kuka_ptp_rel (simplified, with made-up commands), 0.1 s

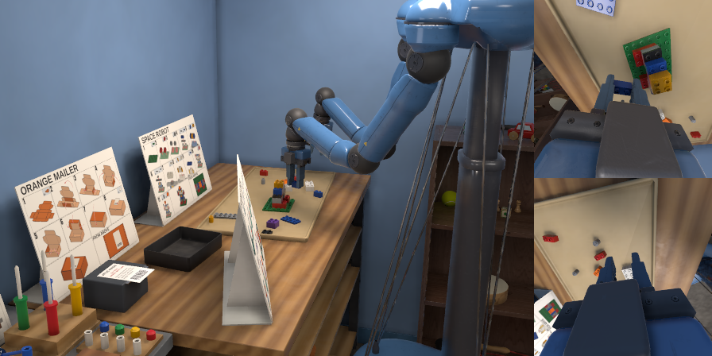R joints 40 12 112 0 -114 53, 414 -491 136, 13 -10 -99, -99 3 -13, 30. L joints -43 28 81 0 -109 101, 460 -136 106, 0 -1 -100, 85 -53 1, 30. Torso joints 715. Base. Camera 251 1839 706, 15 -95 -28, -99 -16 0

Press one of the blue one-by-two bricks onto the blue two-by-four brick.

R: PTP_REL {A1 0.01, A2 -0.01, A3 0.05, A4 0.01, A5 -0.02, A6 -0.01}
L: PTP_REL {A1 1.20, A2 2.15, A3 -0.44, A4 0.17, A5 -1.46, A6 5.39}
L: GRIP(0.4)
